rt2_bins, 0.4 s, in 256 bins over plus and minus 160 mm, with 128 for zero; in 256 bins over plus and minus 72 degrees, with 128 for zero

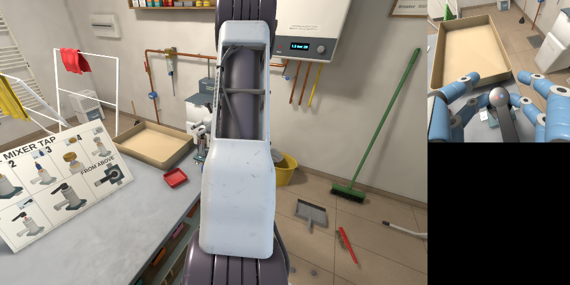R 621 -571 171, 75 -20 -63, -27 -96 -1, 53, tips 18 -35 147, 18 35 146, -18 20 145, -18 -20 145. Camera 194 111 643, 38 -73 -57, -89 -46 0

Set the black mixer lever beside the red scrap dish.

0 149 171 143 129 128 134 146 128 128 128 128 128 128 128 128 128 128 128 128
